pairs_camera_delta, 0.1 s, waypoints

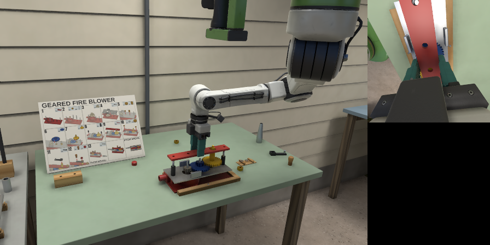R 54 111 1127, -4 94 34, -45 -32 83, 42. Base. Camera 609, 4 -94 -33

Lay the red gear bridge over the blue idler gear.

position x=+0 y=+2 z=+0 rotation rx=-0.1 ry=+0.2 rz=+0.1 grip=-12 | base forward=+0 left=+0 turn_left=+0.0
